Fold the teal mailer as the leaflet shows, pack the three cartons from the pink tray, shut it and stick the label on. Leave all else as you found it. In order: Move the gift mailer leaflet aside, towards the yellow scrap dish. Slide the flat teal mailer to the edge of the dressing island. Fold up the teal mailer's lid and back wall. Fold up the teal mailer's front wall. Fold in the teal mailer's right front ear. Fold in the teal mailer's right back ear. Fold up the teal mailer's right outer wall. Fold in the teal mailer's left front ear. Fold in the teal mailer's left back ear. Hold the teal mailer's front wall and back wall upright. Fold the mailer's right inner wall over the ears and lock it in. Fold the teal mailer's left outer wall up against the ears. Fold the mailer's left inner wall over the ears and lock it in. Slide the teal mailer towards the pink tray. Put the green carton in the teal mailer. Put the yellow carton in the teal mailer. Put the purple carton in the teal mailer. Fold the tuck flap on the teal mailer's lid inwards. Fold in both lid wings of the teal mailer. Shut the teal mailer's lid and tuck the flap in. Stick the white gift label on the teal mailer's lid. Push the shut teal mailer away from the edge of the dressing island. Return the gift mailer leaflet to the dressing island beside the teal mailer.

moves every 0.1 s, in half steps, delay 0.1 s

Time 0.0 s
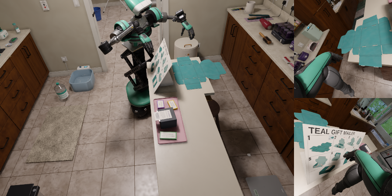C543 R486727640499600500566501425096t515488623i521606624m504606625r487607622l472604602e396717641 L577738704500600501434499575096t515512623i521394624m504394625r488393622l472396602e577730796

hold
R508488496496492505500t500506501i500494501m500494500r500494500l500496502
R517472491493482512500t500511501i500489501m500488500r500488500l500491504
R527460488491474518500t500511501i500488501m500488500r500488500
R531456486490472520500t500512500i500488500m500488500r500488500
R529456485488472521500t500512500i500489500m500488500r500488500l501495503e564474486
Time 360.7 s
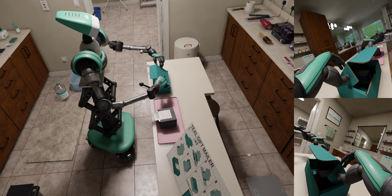C543 R509755558521567571550430551024t516528624i524568626m507567625r490540566l479539559e409745492 L507754607523567429448570549026t516474624i523432626m506433626r490460566l478461560e412745689

R492522501501500476500t499500499i499498499e476522514 L491520498501500476500
R492518501502500478500i500497499 L491518498500500480500t499499500
R493516502501500483500t499499500 L493516499501500483500t500500501i501500500
R494514501500500487500t500498500i500499499 L494514501500500487500t500497500i500502500m500503499
R497508500499500492500t501503500i500498500m499498500 L499506502501500493500t501492498i500504499m500505498r500500498l501500498
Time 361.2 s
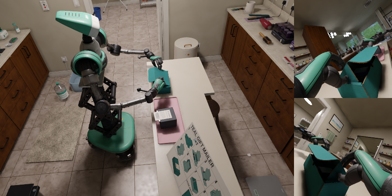C543 R507758558530563572539423550026t514527624i524568625m507567625r490540566l479539559e405750495 L506757607533563429459577549025t515474624i524432625m506434626r490460566l478461560e406751685

R500504500t501507499i499497500m499497499r500501498l500501498 L500502500i499504499r500500497
Rr500500497 Lt501496499l501500497
Rt501506499i499496499m500498499r500500497l500500497 Lt501499500i500502500m500500501r500500497
Ri500495499m500498500r500500497l500500498 Lt501500501i500502500m500499501r500500497l500500498
R500498500l500501498 L500498500504502501500t501501501i500501500r500499498l500499498
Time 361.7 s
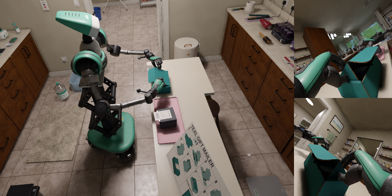C543 R507759558531563572538423551021t515529624i524568625m506563624r490540562l479539556e404750496 L506758607533563430460577549020t514470624i524434625m506437625r490460561l479460556e406751685

R501494493r500501499l500501499 L501494498514508505500t501502500m500499500r500499500l500499500
R502486481t502506499r500501500 L503488500524514508500r500500501l500500501
R503476467i499496499m500499500r500500501l500499501 L503486502529518512500r500500502l500501502
R489470459503504500500t500504499i500497499 L502486504530518513500t500502500i500499500m500497500r500501505l500501504
R451474462511514499500t500504499i500497499m500498499 L502486504531518512500t500501501l500501503
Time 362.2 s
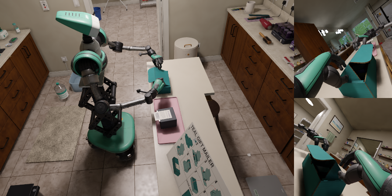C543 R506753551533561572539422549012t516536623i523562624m506562624r490540562l478539556e403749493 L506756608519579442462560570024t515473624i524432625m506435625r490460565l479461558e415742690

R422484473517522498500t499496502i501502501m500500501r500500504l501500504 L501488506528514509500r500500502l500500502
R441492487t499498502i500499501m500498501 L498492503516508505500i500501500r500500501
Li500502500
R502498501502500501500m501500500
Rt501515495i499494498m500494497r500500499l500500498 Li500503500
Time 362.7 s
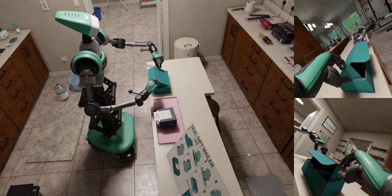C543 R497752549540556572542419540012t515534624i523561625m506560625r490540566l479539560e388750492 L506755609513585449464552578025t515473625i524432626m506434625r490460566l478461560e420736691

Rt500501500i500498500m500499500r499500500l500499500
Rt500498501m500500501
R494498498r500500501l500500501 L498498499i500503499
R462494493508510499500t500496501
R424488487517520498500 L500500497502502501500
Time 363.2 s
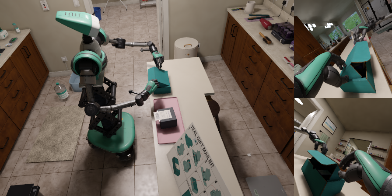C543 R495751548541555573543418537010t515535625i523559625m506559625r490540566l479539560e384751492 L506755608513585449464552577024t515473625i524433625m506434625r490460566l478461560e420736691

R401490491520526498500
R401494504518526499500e363504558
R425508538513518500500e400502557
R453520573e444506550
R476524596e479514540
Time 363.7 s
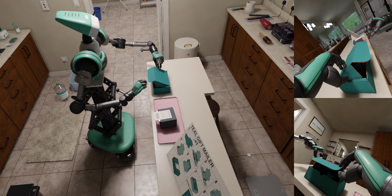C543 R475751555554545571547414519011t515534625i523559625m506559625r490540566l479539560e357753505 L506754608512585450464551578024t515473625i524434625m506434625r490460566l478461560e421736690

R489518603e497514530
R496512603e511516521 Li499501500
R499502598e521516516
R500500566e517512508
R501498528e509504502
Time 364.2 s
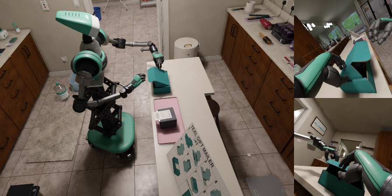C543 R473754579554545571547414519011t515534625i523559625m506559625r490540566l479539560e359757511 L506755608512586450464551578024t515473625i523434625m506434625r490460566l478461560e421736690

R500500503500500500500e501500498 Li500500499
Re501500498
hold
Ri498505500
Ri497508500 Li501500501
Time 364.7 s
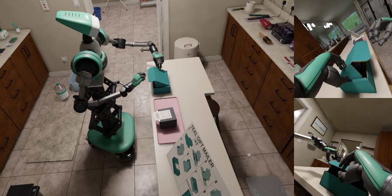C543 R473754579554545571547414519011t515534625i523560625m506559625r490540566l479539560e359757511 L506755608512586450464551578024t515473625i523433625m506434625r490460566l478461560e421736690

Ri497516503
Ri499516502
Ri500516501
Ri500516500
Ri500516499
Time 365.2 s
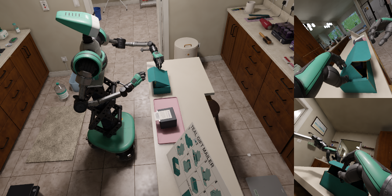C543 R473754579554545571547414519023t515534625i521584627m506559625r490540566l479539560e359757511 L506755608512586450464551578024t515473625i524433626m506434625r490460566l478461560e421736690

Ri500516498
Ri501516497
Ri501514497
Ri501512496
Ri500508497
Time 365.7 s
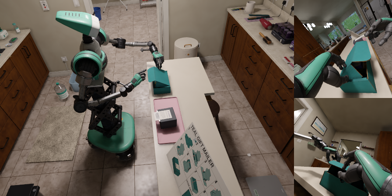C543 R473754579554545571547414519035t515534625i522608623m506559625r490540566l479539560e359757511 L506755608512586450464551578024t515473625i524433626m506434625r490460566l478461560e421736690

hold
R502500501 Lt500497500i500501500m500501501
R516500499500498500500 Lt500495500m500504501
R532498497500494500500
R540498498 Lt500493498i499505499m500502499r500500499
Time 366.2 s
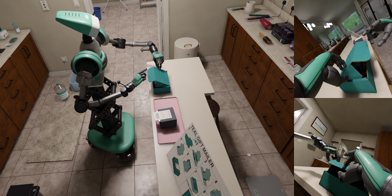C543 R478754579552545572547414520038t515534625i522613621m506559625r490540566l479539560e363758510 L506755608512585450464551578018t515469625i524433626m506437626r490460566l478461560e421736690

R537498501 Lm500500498r500499498l500500498
R529496502 Lr500500497
R520496500 L500498503500498500500l501500498
R510498500 L508478506499494507500i500503499r499500498l501500498
L517456511499490514500
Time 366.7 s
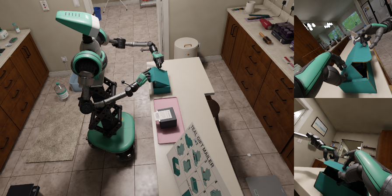C543 R483753579552545572547414520038t515534625i522613621m506559625r490540566l479539560e371760509 L506753609512586450462551577011t515464623i523437625m506437624r490460563l479461557e421735691

L527452501497484520500t500498499i500502499m500502500
L534470486496480528500t500497499i500502500r500499499
L538482474494478531500t500505502i500500501m500501501r500500503l500500503
L542488469495478532500t500497500i500501500m500501500r500500503l500500502
L543500465497478530500t500505502i500499501m500499501r500500503l500500503
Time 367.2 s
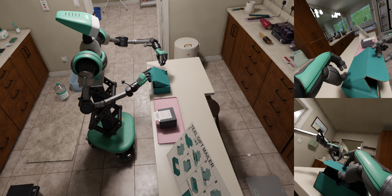C543 R483753579552545572547414520038t515534625i522613621m506560625r490540566l479539560e371760509 L515746605499585448438541567011t515465623i523439625m506438624r490460565l479461558e429730686

L545510459497476530500m500500501
L547520453495476529500
L546524450494476531500
L546528447495476532500t500501500i500501500
L548528448497476530500
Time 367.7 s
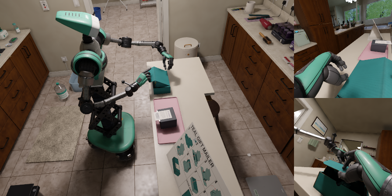C543 R483753579552545572547414520038t515534625i522613621m506560626r490540566l479539560e371759509 L526750593487581443417522551014t515467624i523438626m506438625r490460566l479461560e439726672

L545536449496478528500
L540546452496478528500
L519564466498484519500
L498576483499492507500
R502500501 L490560497
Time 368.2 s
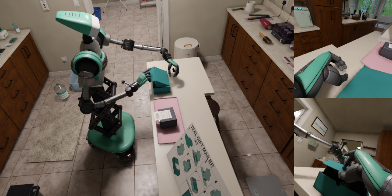C543 R483753579552545572547414520038t515534625i522613621m506560626r490540566l479539560e371759509 L533764583480576438408506538014t515468624i523439626m506438625r490460566l479461560e443725656

L494524501
hold
hold
R510492503501498516500e539472434
R520488503499498527500e577442385 L497500500
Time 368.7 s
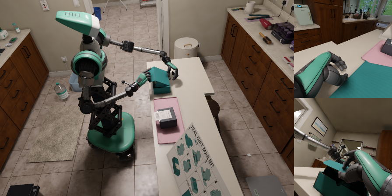C543 R484752580549549573552417520038t515533625i522613621m506560625r490540566l479539560e374758504 L532767583480576438408507538013t515467624i523439626m506438625r490460566l479461560e443727656

R524492498500500513500 L497500500e500496510
R520504498502502491500t500502499 L496502499
R516512499501502483500 Lt500502501
R513514503499500484500 L494500501t500503501
R514518501500500490500 L496500499t500505501
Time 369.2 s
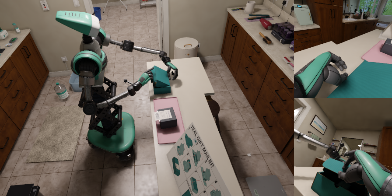C543 R488753579551546573548415520037t515534624i522613621m506558625r490540566l479539560e377760507 L531767583480576438408507538010t515464624i523439626m506438625r490460566l479461560e442726657

R514522501 L496500499t500507502
R517526501500500503500 L494502498t501508502
R516524499499500507500t500500501 L493502499t501509502
R510520500 Lt501510502
R504514501498502503500 Lt502511502
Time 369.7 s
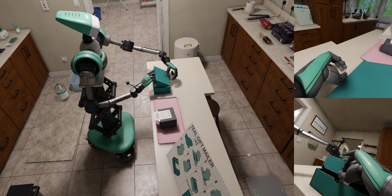C543 R491758580550546573549415520037t515534625i522613621m507558625r490540566l479539560e379762511 L530767583481576438408507538009t514463623i523439626m506438625r490460566l479461560e442727659

Lt502512502
Lt502513502
R500500500500500500500 L500500500t502513502
Lt502513502
Lt502512502
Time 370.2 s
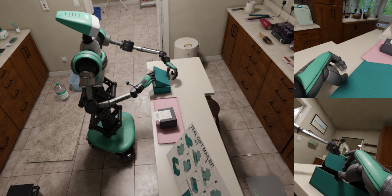C543 R491759580550547573549415520036t515534625i522613621m507558625r490540566l479539560e378762511 L531767583480576438408507538015t515468624i523439626m506438625r490460566l479461560e442727658

hold
hold
R503508500 L494502498
R504516498500502503500 L492504497
hold
Lt503510502
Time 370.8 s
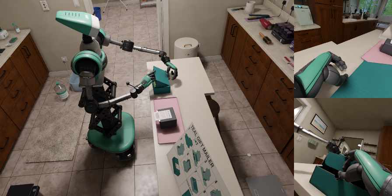C543 R491760579550547572550416520036t515534625i522613621m507558625r490540566l479539560e378762512 L531767583481576438408507537015t515468624i523439626m506438625r490460566l479461560e442727659

R503504500499500502500t500500499
hold
hold
R500512497500496503500i501498501 L495502496500494500500
R496522495501492506500 L492502497500490500500
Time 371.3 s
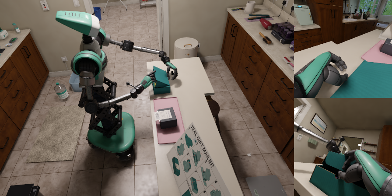C543 R491762579548548573551416521037t515534624i523615620m507558625r490540566l479539560e378762512 L531767584482576438407507535015t515469625i523439626m506438625r490460566l479461560e442727659

R495526494499492507500i500496501
R496524495499496512500i498494503 L495504496
R498514499498500516500i497492503 L498504496
R500504500497502520500i495494503 L501502496
R500500500497500523500i495494502 L504502495
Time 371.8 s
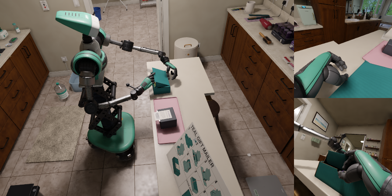C543 R489765579541554574560423523036t515535624i522613621m506558625r490540566l479539560e379759506 L531767584483576437406507533015t515469625i523439626m506438625r490460566l479461560e441728660

R500500500498500526500i495493502 L505502496
R495500504497498530500e562422394 L507504498t502508501
R489502507497498533500i496493503
R486502512498496532500i499494503m500503501 L502502497t502506501
R489508501498498529500i503493503 Lt501505501
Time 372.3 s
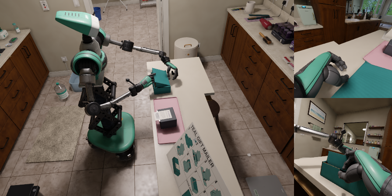C543 R486764580526562574576440524036t515534624i518613621m506558625r490540566l479539560e396738481 L532767583483576438406507533019t516472625i523439626m506438625r490460566l479461560e442727659

R492512491495500526500i507493503 Lt501503501
R491516488493500525500i509494503 Lt501502500
R491526493496498522500i508493503m500502500 Lt501502500
R491532495498498516500i504493503 Lt501501500
R494524498499498512500i498493502
